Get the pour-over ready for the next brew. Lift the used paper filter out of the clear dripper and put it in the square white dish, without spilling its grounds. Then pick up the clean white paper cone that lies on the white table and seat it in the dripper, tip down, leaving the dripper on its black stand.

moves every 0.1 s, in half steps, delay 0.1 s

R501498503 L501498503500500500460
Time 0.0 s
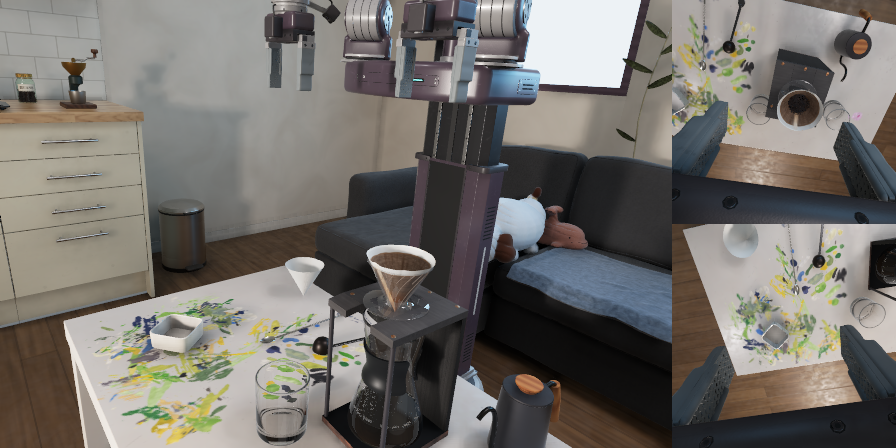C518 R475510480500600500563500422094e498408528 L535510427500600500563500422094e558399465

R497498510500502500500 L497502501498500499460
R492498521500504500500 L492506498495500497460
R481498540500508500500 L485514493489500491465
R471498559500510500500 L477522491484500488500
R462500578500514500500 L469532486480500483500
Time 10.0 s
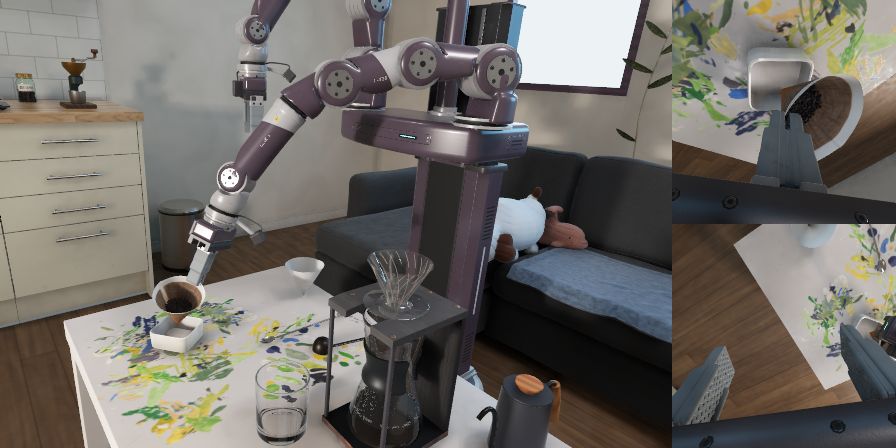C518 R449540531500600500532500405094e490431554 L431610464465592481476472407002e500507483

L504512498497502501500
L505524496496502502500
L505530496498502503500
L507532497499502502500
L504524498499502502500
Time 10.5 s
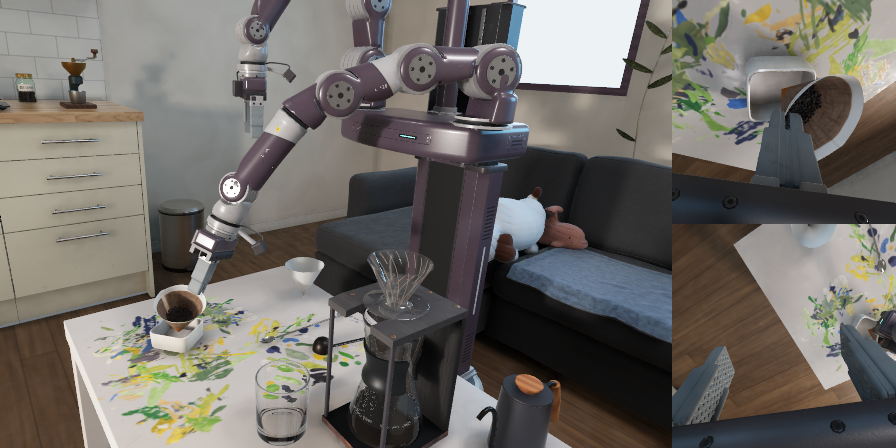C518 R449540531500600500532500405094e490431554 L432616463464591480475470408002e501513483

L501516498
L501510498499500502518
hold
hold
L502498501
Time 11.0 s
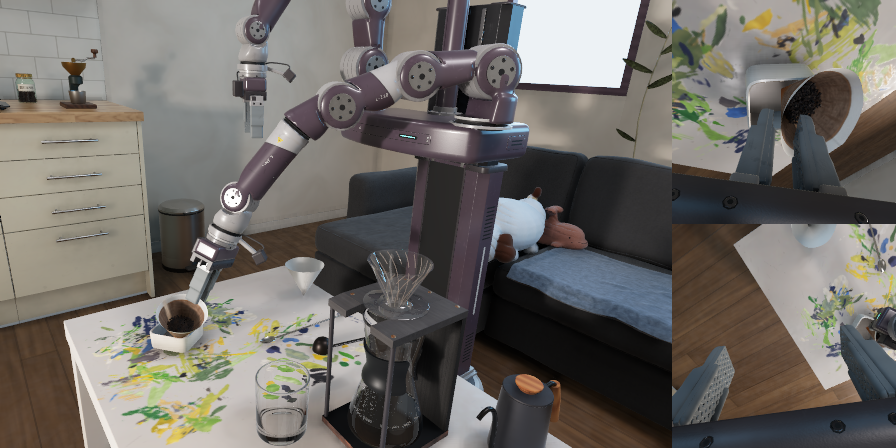C518 R449540531500600500532500405094e490431554 L432619463463591480475469408020e501517483

hold
hold
hold
L504492500
L508484502
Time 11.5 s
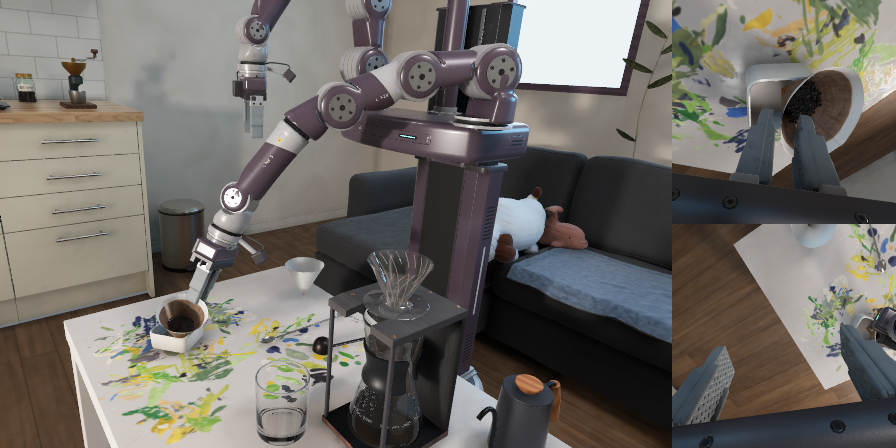C518 R449540531500600500532500405094e490431554 L432619463463591480475469408020e501516483

L510470506
L515460509504500498500
L527456517508500495500
L540462527512498491500
L555474541520496486500
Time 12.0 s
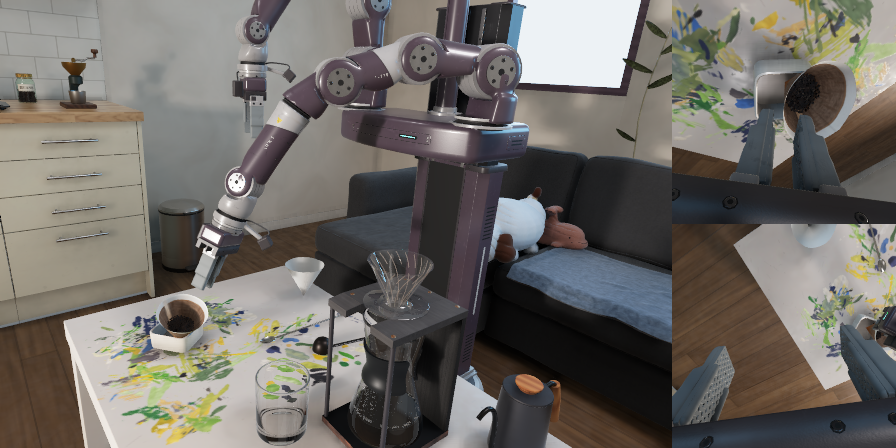C518 R449540531500600500532500405094e490431554 L437610466466593484474474407020e500502483

L566486550528494482500
L574496555531494479500
L577498559533496480500
L576498560533496480500
L576498560534494479500
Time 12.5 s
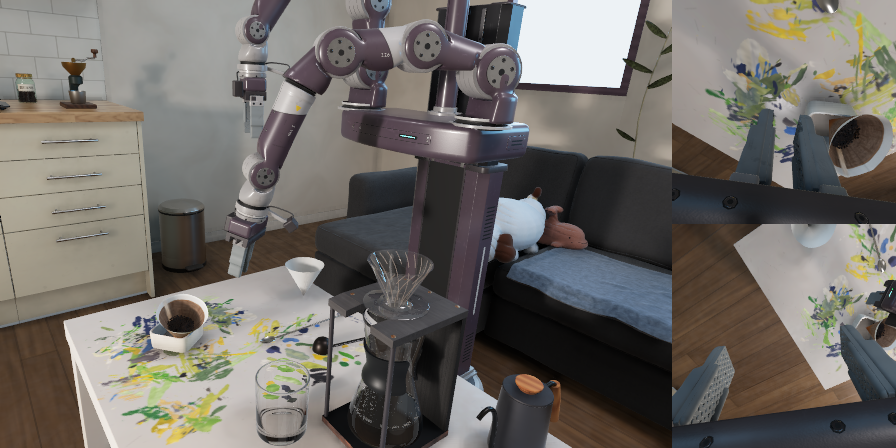C518 R449540531500600500532500405094e490431554 L455609480481598507477503403020e500491482

L576498560534494479500
L577498561533496480500
L576496560533496480500
L574496559533494480500
L569500556532494482500
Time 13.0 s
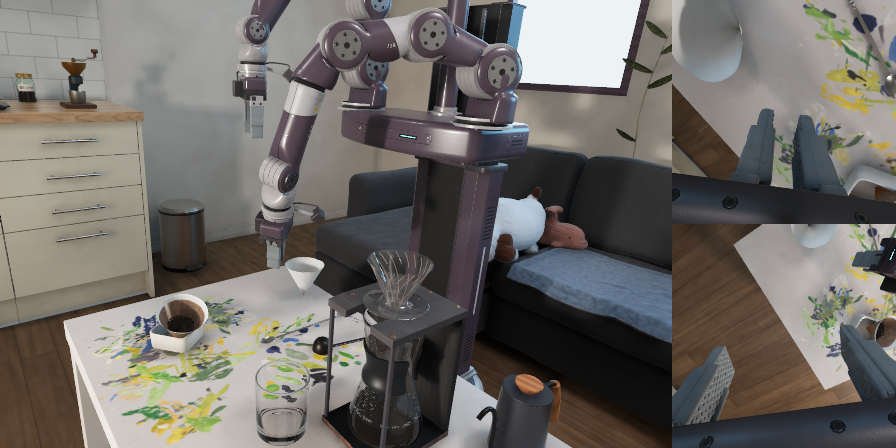C518 R449540531500600500532500405094e490431554 L474608495498594534485533407020e502490481

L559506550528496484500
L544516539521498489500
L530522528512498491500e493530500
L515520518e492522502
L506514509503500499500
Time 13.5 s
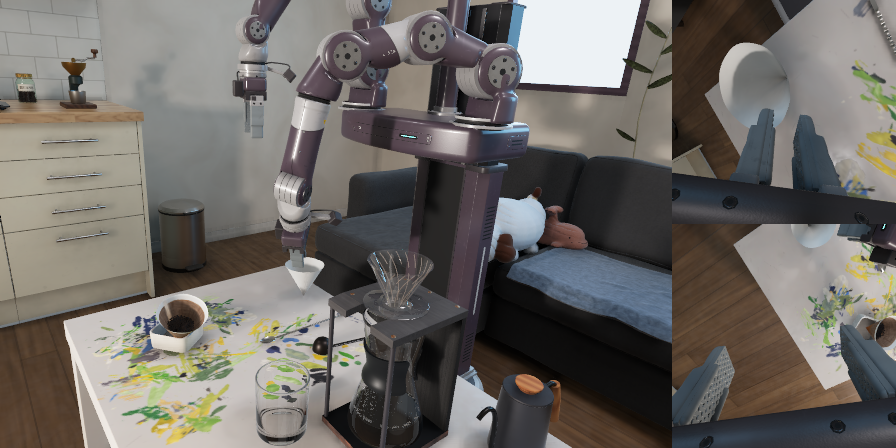C518 R449540531500600500532500405094e490431554 L484612504505588548491548413020e501495481

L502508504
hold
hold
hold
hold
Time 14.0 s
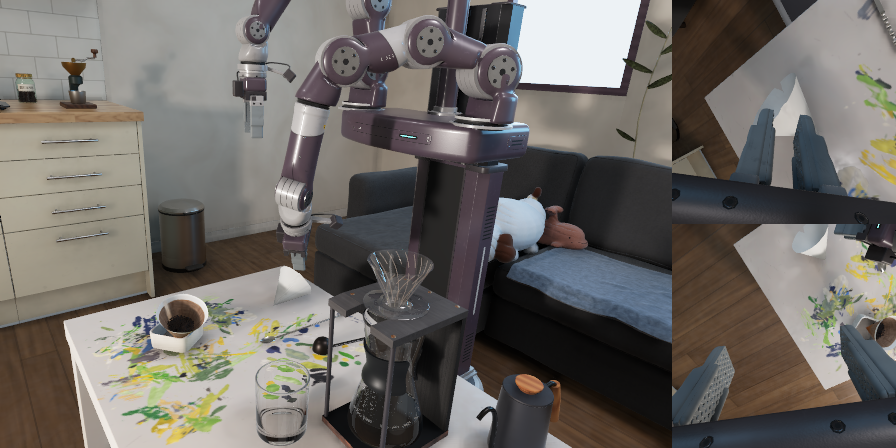C518 R449540531500600500532500405094e490431554 L484613505505588548491548413020e501496481

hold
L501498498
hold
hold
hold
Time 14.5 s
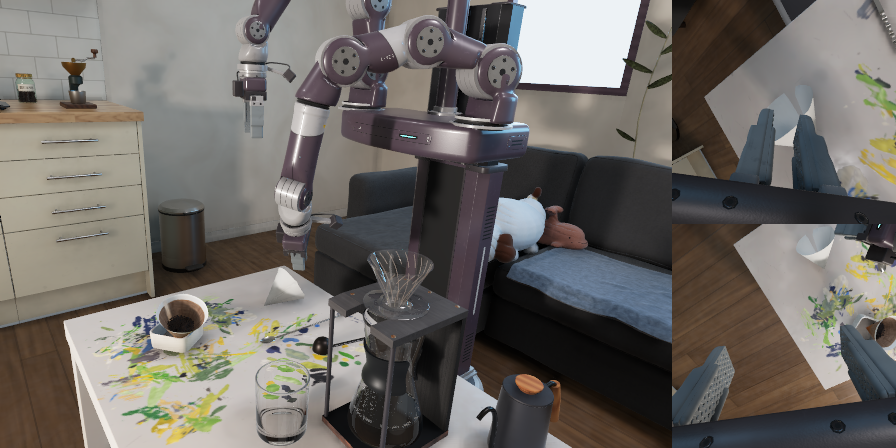C518 R449540531500600500532500405094e490431554 L484613505505588548491548413020e501496481

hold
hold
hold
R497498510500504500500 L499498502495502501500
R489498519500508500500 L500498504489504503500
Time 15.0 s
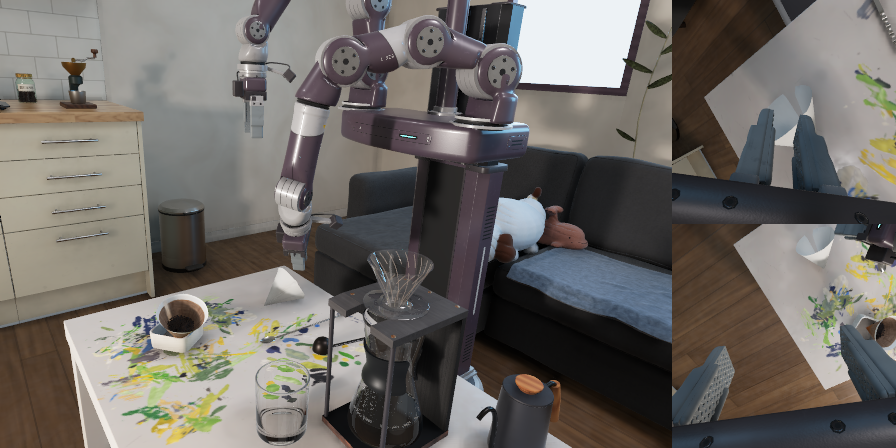C518 R449540531500600500532500405094e490431554 L484613505505588548491548413020e501496481

R482498526500512500500 L499498506484508504500
R478498529502514501500 L498498511475512506500
R479498527502514501500 L495498511468514506500
R484498523500510500500 L497498512465516507500
R492498514 L497498512465516507500
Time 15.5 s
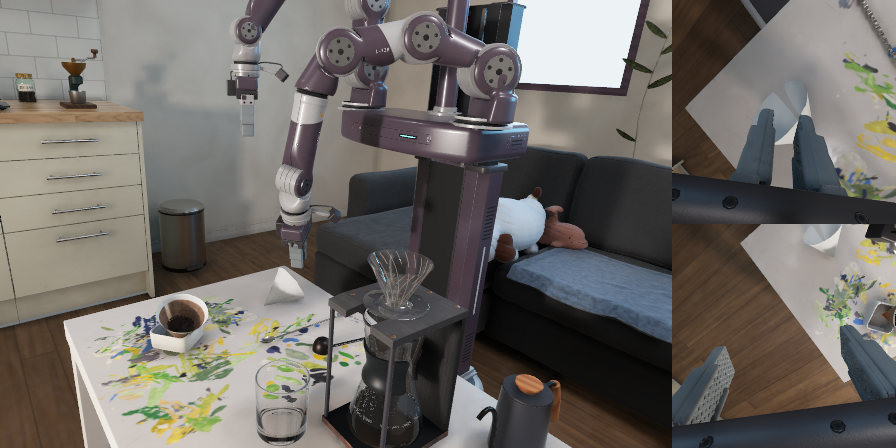C518 R443540538500600500521500402094e487432556 L482613507504597525479526406020e500491493

L498498511465516507500
L497498510468514506500
L497496510473512507500
L499496509475512506500
L498496511475512506500
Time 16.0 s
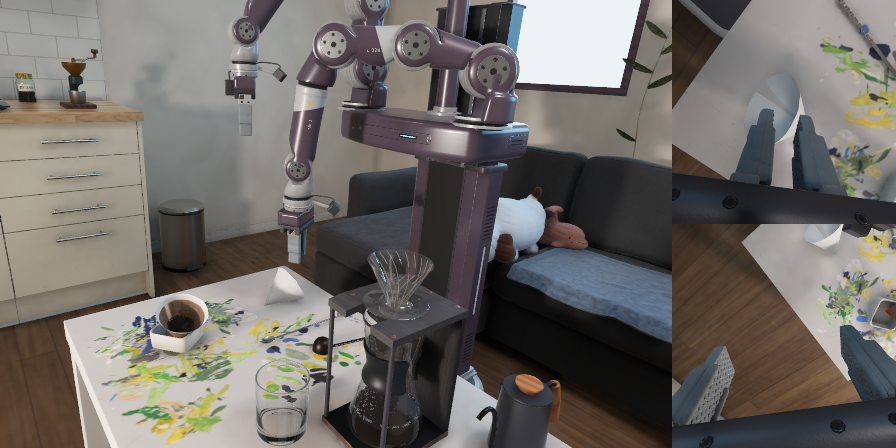C518 R443540539500600500521500402094e487432557 L481613510500600499466499406020e499488508

L494496510470512507500
L492494509467514508500
L492492509464516509500
L491492511463516510500
L491492511463516510500
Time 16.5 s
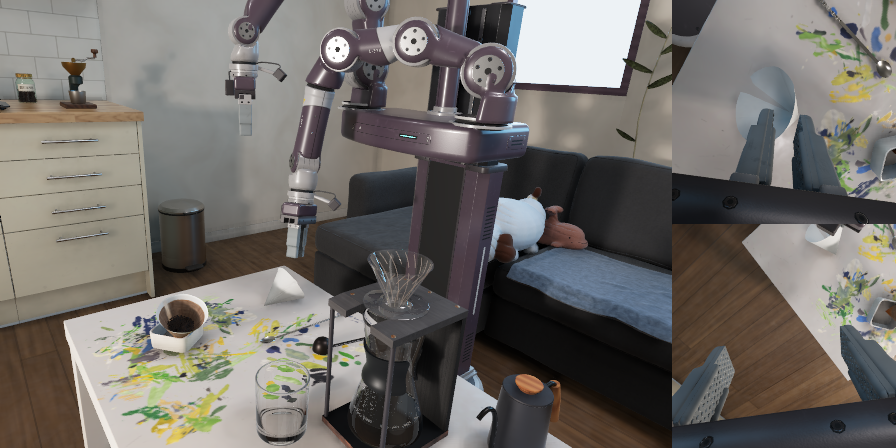C518 R443540539500600500521500402094e487432556 L479612513492595471455470416020e504491523

L494494510467516508500
L494498510470514507500
L494508506475510506500
L496518500484508504500
L497520493492506502500
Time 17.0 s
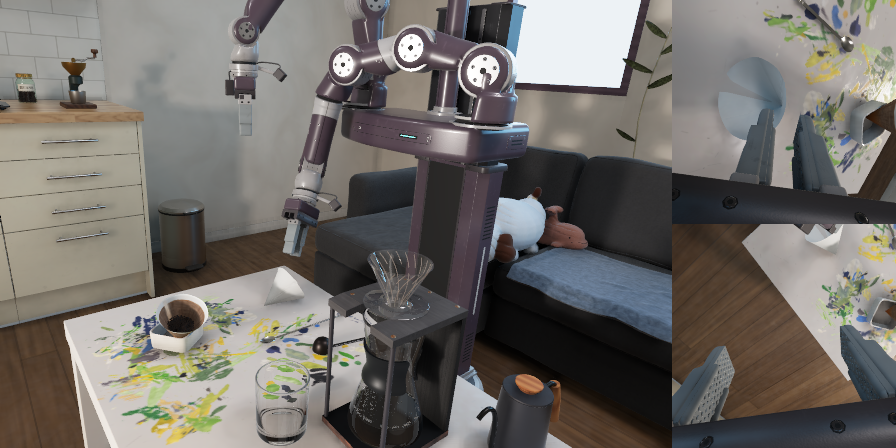C518 R443540539500600500521500402094e487432556 L476613515482585450449449431020e508499533

L500518493496502502500
L500512496
L501504498500500500500
hold
L503498499
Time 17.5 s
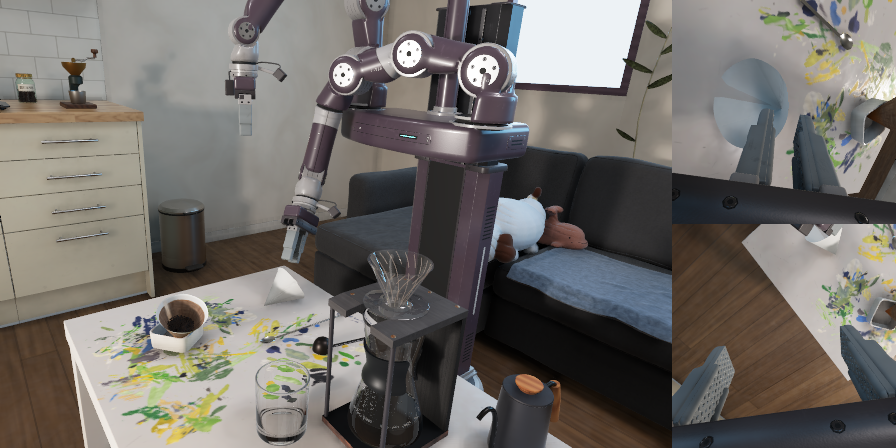C518 R443540539500600500521500402094e487432556 L476616513482584449448448432020e508502533

hold
hold
hold
R504498498
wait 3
L500504496
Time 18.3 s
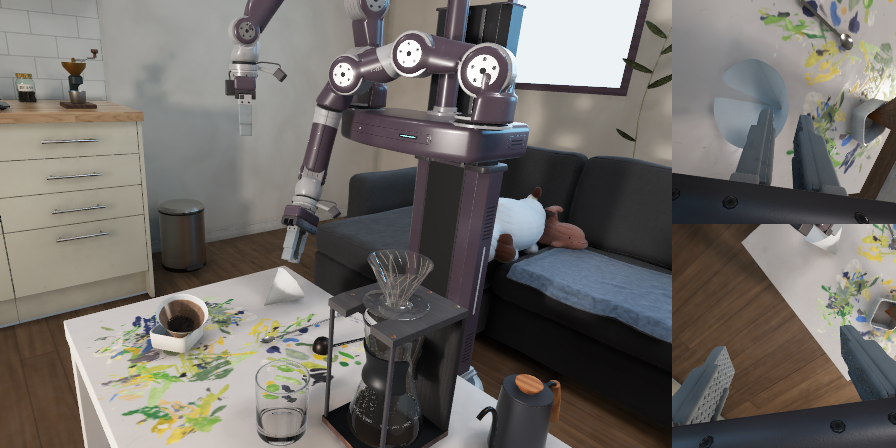C518 R443540539500600500521500402094e487432556 L476616513482584449448448432020e508502533

L499510490500498500500
L499520486
L499524483499498497500
L496524484
L498520485500498500500
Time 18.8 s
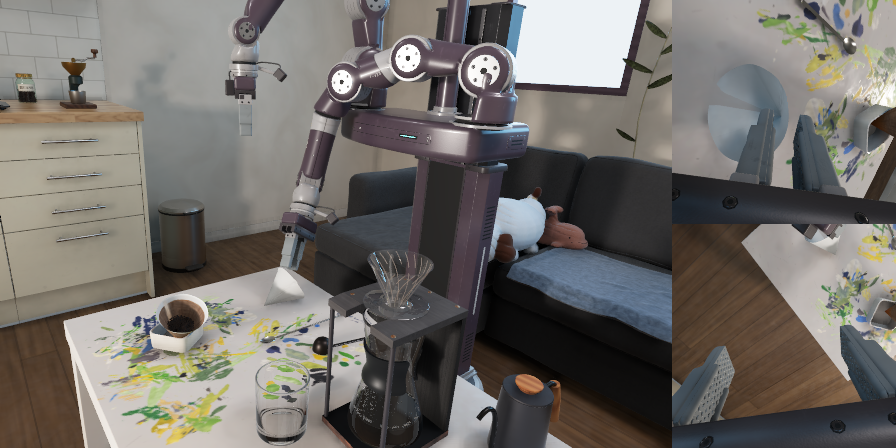C518 R443540539500600500521500402094e487432556 L475621510484584448448448432020e507508530

L499514490
L500508496
L499502497
L501500498
hold
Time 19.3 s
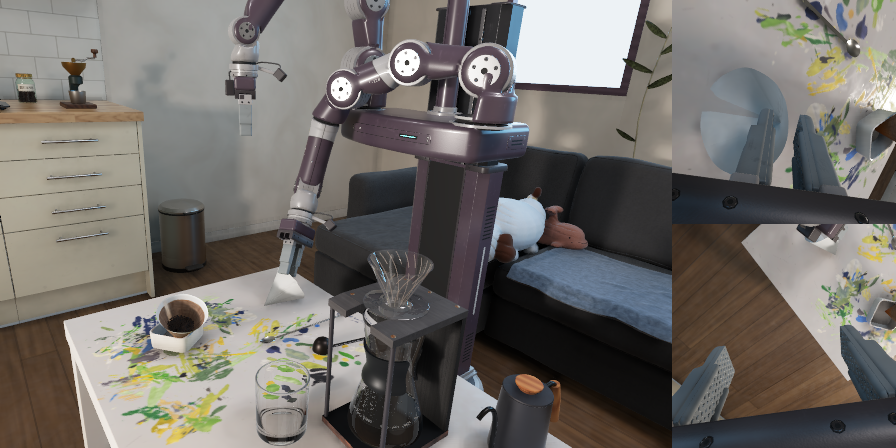C518 R443540539500600500521500402094e487432556 L475623508484584448449448431020e507510529

L503498499500500500480
hold
hold
hold
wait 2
L502490501
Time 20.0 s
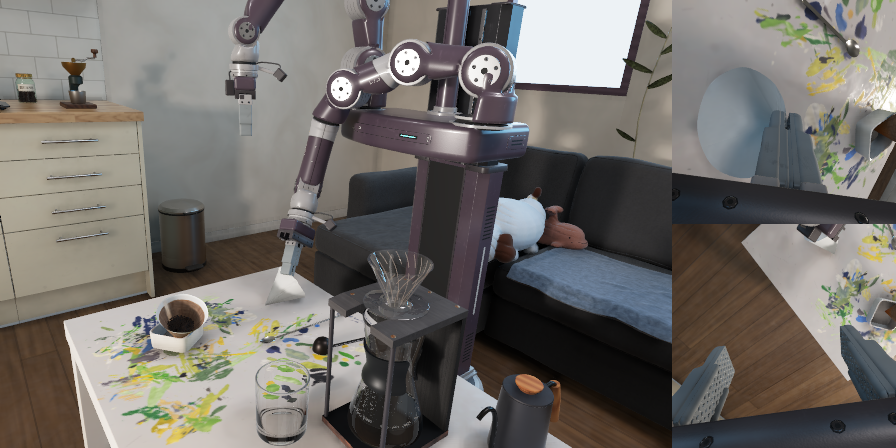C518 R443540539500600500521500402094e487432556 L475623508484584448449448432002e507510529

L503476499
L504456493499504497500
L507438485499508495500
L515426472497512489500
L521420459496518484500
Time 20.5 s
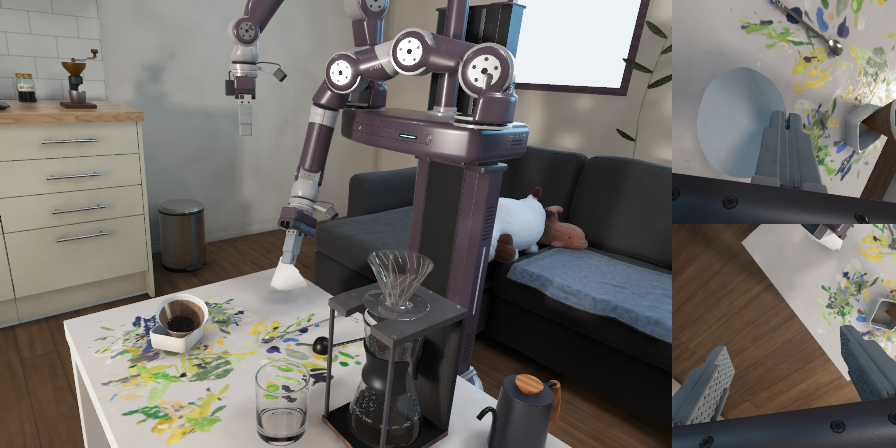C518 R443540539500600500521500402094e487432556 L476611506484585449443450435002e506497527

L526420446496524479500
L529418438496528476500
L531418434494530475500
L532418433494530475500
L532420433494530475500
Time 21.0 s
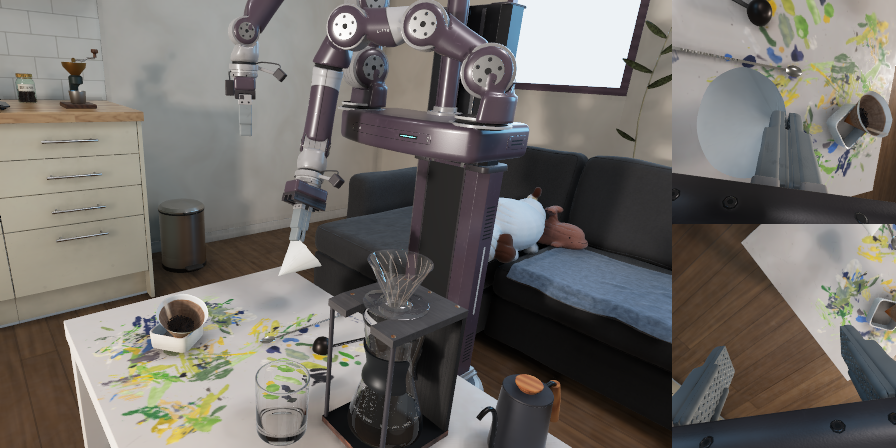C518 R443540538500600500521500402094e487432556 L483591491488586450420462453002e506474516

L531420434494530475500
L531420434492530474500
L531418434492530474500
L531418434494530475500
L531418434494530475500
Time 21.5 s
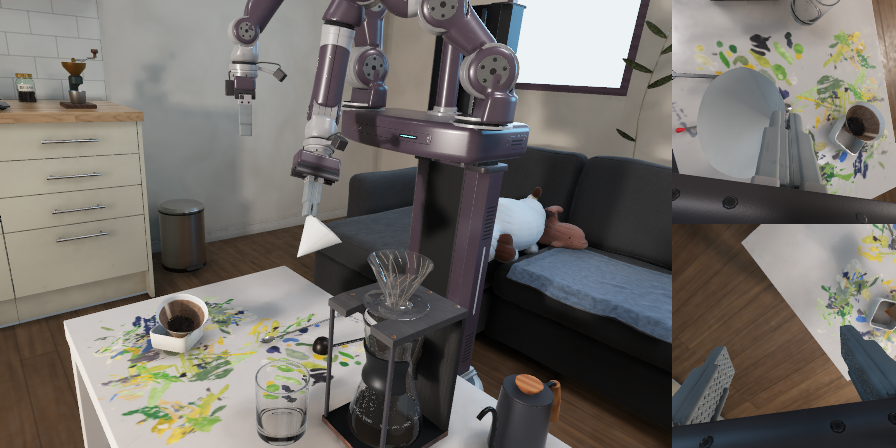C518 R443540539501600500521500402094e487432556 L490570474493586449404480479002e513454503

L532418433494530475500
L531418434495530474500
L531418434495530474500
L531418434494530475500
L531420434494530475500
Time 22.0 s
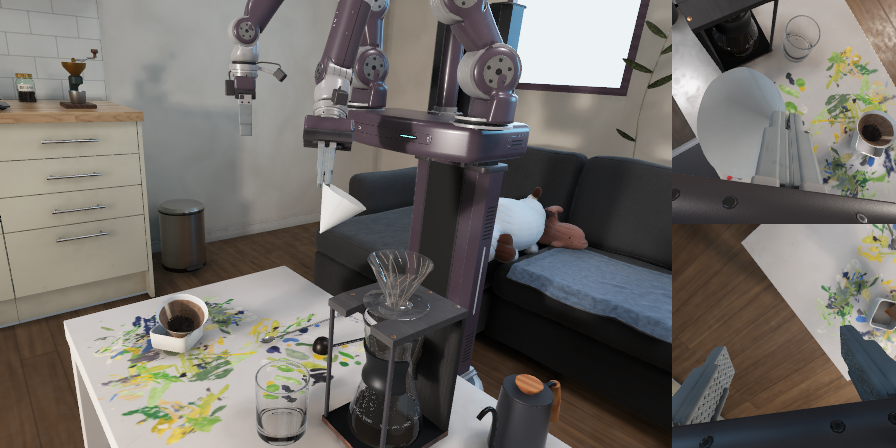C518 R443540538500600500521500402094e487432556 L497550458497585448400501507002e527436491

L531420434494530475500
L531420434494530475500
L532424433495530474500
L532444428495532474500
L534468425494532475500
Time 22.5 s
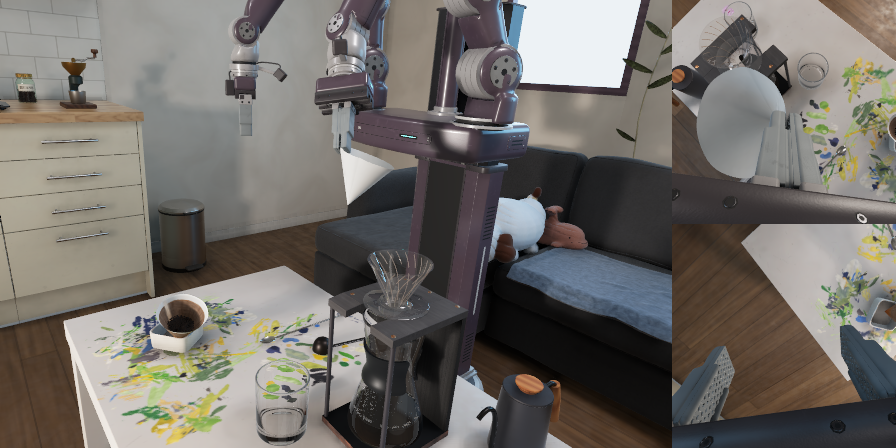C518 R443540538500600500521500402094e487432556 L505531441501584445409523533002e542426485

L536498419492530474500
L535520416494530475500
L535538416493528477500
L533548422494526480500
L528560435495520485500
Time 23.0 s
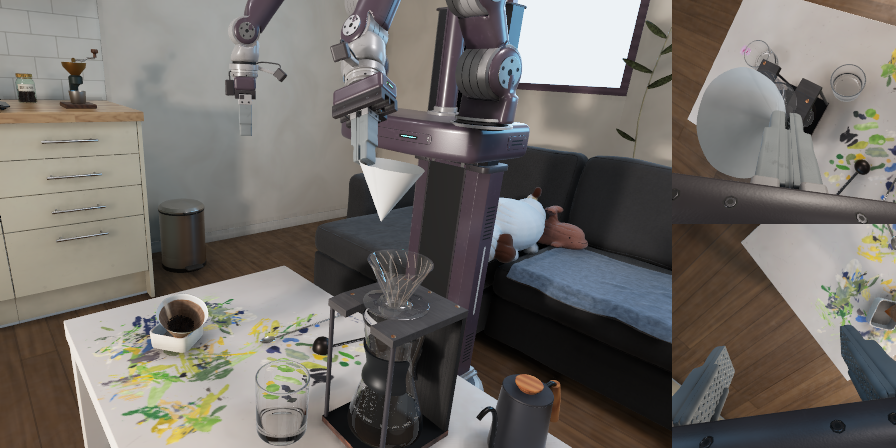C518 R443540538500600500521500402094e487432556 L514537420504581441427542553002e540430473

L522570448496514491500
L516576465
L511574478
L507564488500500500500
L504552493
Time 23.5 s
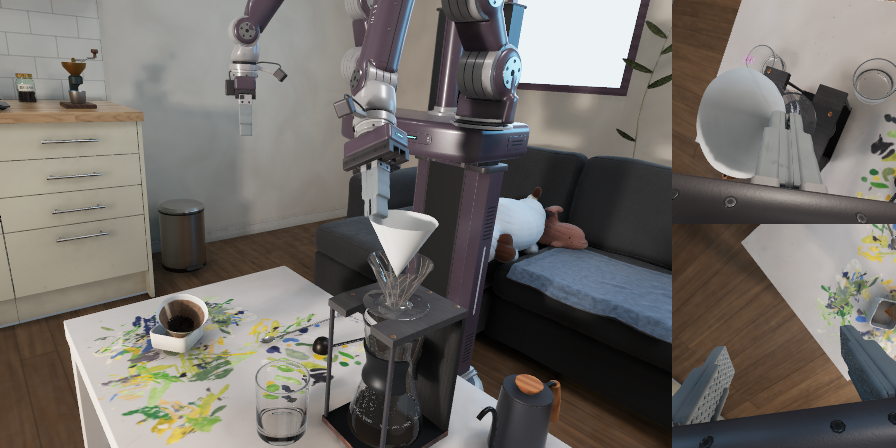C518 R443540538500600500521500402094e487432556 L517556411504580440432546557002e532444460

L504534498
L503518499
L502508501
hold
hold
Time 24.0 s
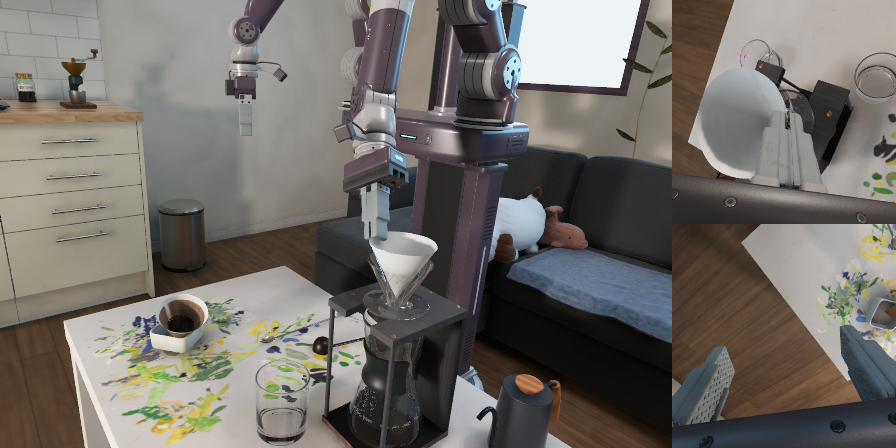C518 R443540538500600500521500402094e487432556 L518561411504580440432546557002e530448458

hold
L500502500
L501506498500502500500
L501512498
L501514498
L502512501
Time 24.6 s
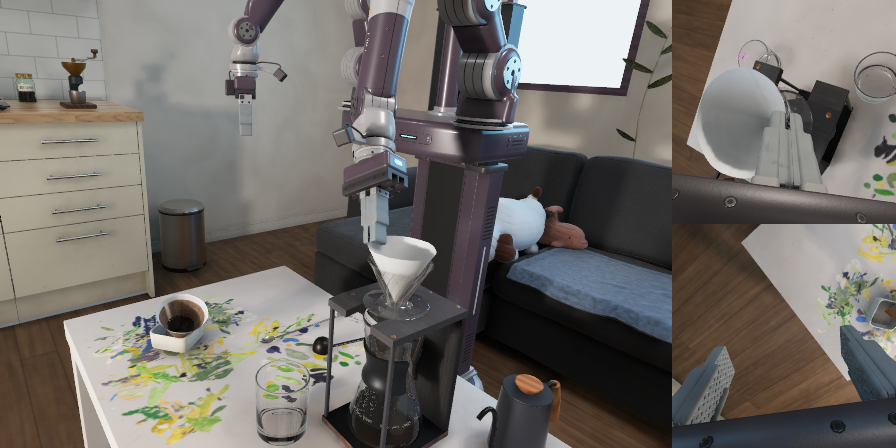C518 R443540538500600500521500402094e487432556 L518564410503580440433546558002e529450457

L502506501
hold
hold
L502500501500500500518
hold
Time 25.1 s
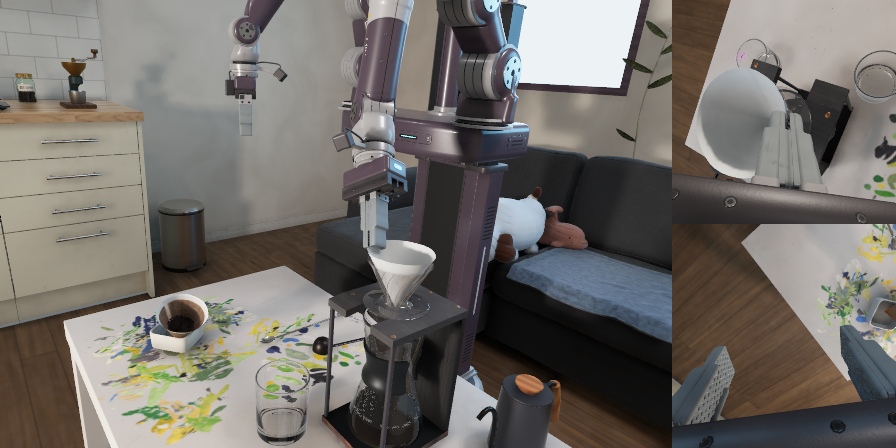C518 R443540538500600500521500402094e487432556 L517563410503580440432546557019e529450457

hold
hold
L501504498
L499498502
L498484508
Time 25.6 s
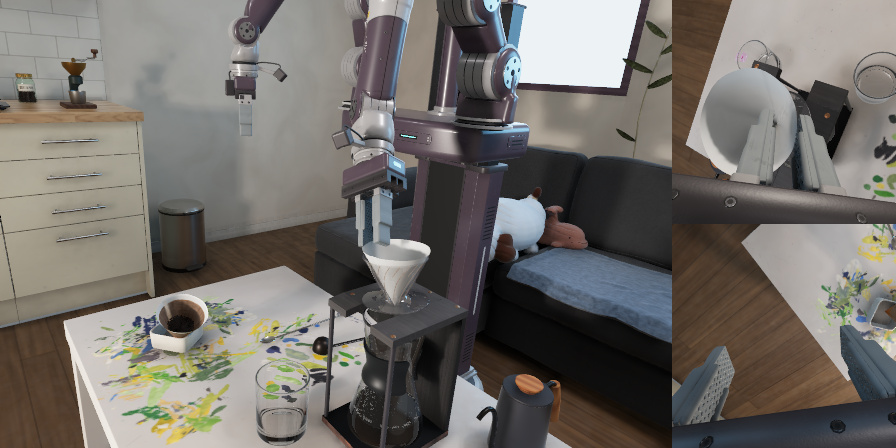C518 R443540538500600500521500402094e487432556 L517563410503580440433546557020e529450457

L496462514
L498438522
L500418531
L505410534
L505412534
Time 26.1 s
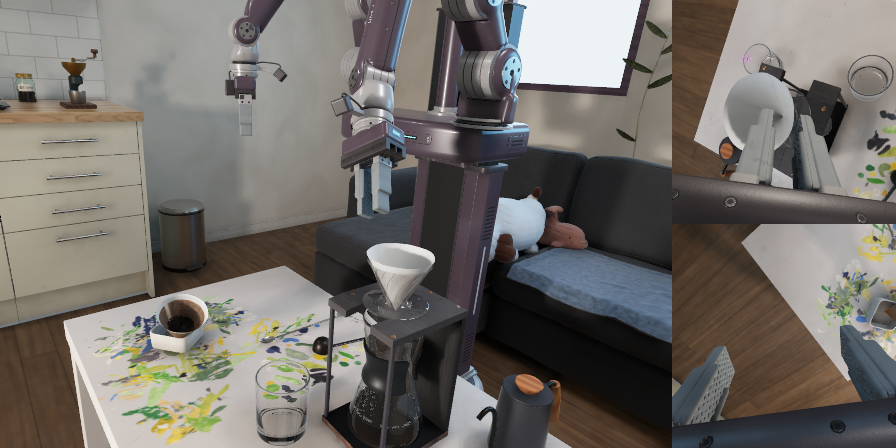C518 R443540538500600500521500402094e487432556 L516547416503580440433546558020e536437467

L505428526
L505448519503500499500
L503470511
L501486505
hold
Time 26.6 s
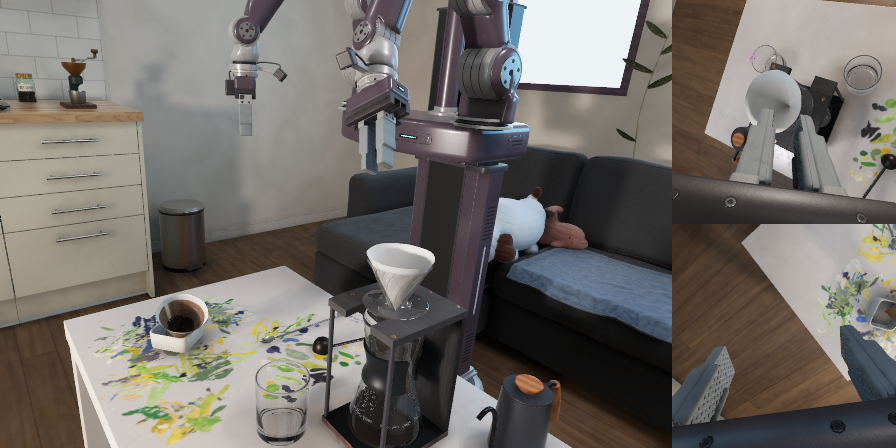C518 R443540538500600500521500402094e487432556 L517536421503580441433546558020e543429474

hold
hold
hold
hold
hold
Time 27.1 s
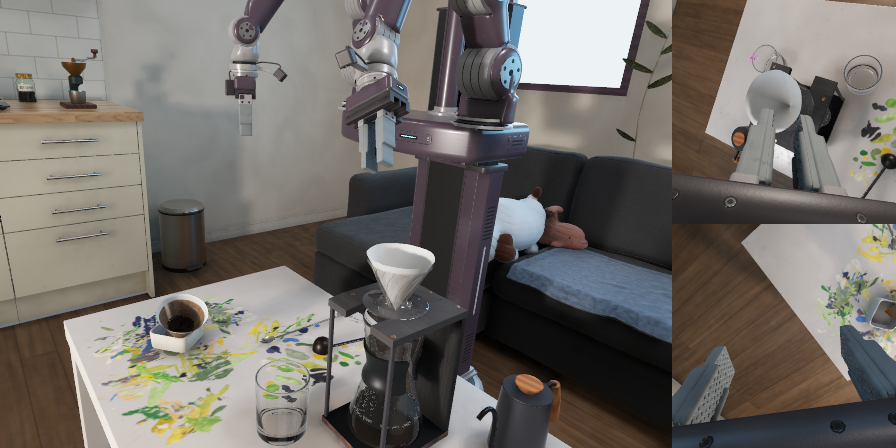C518 R443540538500600500521500402094e487432556 L517536421503580441433546558020e543428474

hold
hold
hold
hold
hold
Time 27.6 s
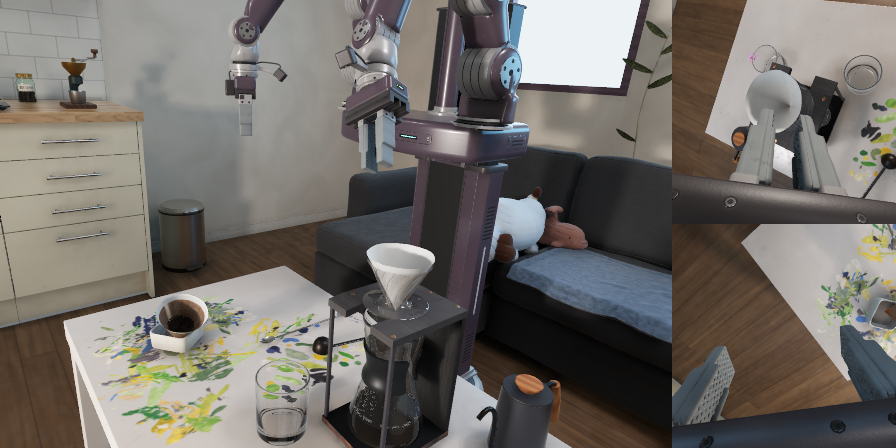C518 R443540538500600500521500402094e487432556 L517536421503580441433546558020e543428474

done
